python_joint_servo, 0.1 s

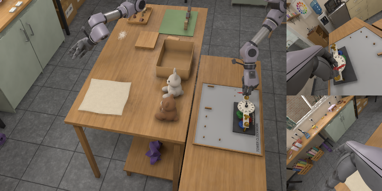R joints 48 -1 53 140 68 -34, 774 -276 354, 87 -8 -49, -31 -86 -40, 96, tips 15 -12 123, 26 105 124, 5 106 125, -16 106 122, -40 102 103. L joints -49 38 106 -18 -42 90, 208 498 137, 1 -1 -100, -71 -70 0, 8, tips 15 -36 124, 22 -60 125, 5 -59 125, -12 -43 56, -28 -40 51. Torso joints 675. Base. Camera 1312 867 1305, -45 -50 -74, -69 72 -6
right.servo_j([0.838, -0.023, 0.926, 2.438, 1.195, -0.597])
right.gripper.move(0.096)
right.move_thumb(0.015, -0.012, 0.123)
right.move_index(0.026, 0.105, 0.124)
right.move_middle(0.005, 0.106, 0.125)
right.move_ring(-0.016, 0.106, 0.122)
right.move_little(-0.040, 0.102, 0.103)
left.servo_j([-0.861, 0.666, 1.844, -0.319, -0.728, 1.577])
left.gripper.move(0.008)
left.move_thumb(0.015, -0.036, 0.124)
left.move_index(0.022, -0.060, 0.125)
left.move_middle(0.005, -0.059, 0.125)
left.move_ring(-0.012, -0.043, 0.056)
left.move_little(-0.028, -0.040, 0.051)
torso.move(0.675)
base.move(0.000, 0.000, 0.000)

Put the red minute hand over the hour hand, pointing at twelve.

right.servo_j([0.838, -0.022, 0.927, 2.438, 1.195, -0.598])
left.servo_j([-0.795, 0.730, 1.758, -0.238, -0.674, 1.536])
left.gripper.move(0.000)
left.move_thumb(0.016, -0.048, 0.121)
left.move_index(0.021, -0.054, 0.123)
left.move_middle(0.005, -0.053, 0.123)
left.move_ring(-0.012, -0.044, 0.056)
left.move_little(-0.027, -0.039, 0.051)
